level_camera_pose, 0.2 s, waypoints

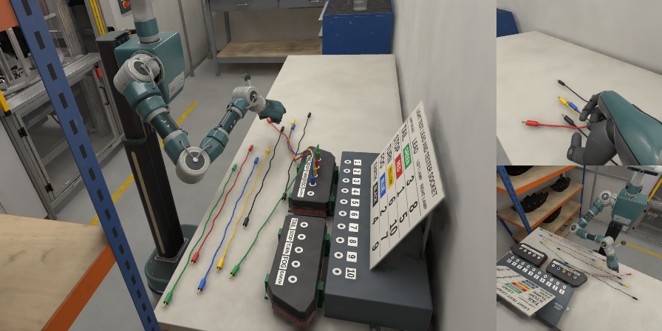R 23 701 1377, -8 84 53, 99 1 14, 11, tips 18 28 107, 18 66 108, 7 43 74, -10 40 66, -21 40 59. Base. Camera 788, -5 55 83, 100 10 0
R506675594492584553599501514011t500500500i500500500m500500500r500500500l500500500 B500500500

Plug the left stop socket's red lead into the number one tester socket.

R505678610488585552598501521011t500500499m500500499
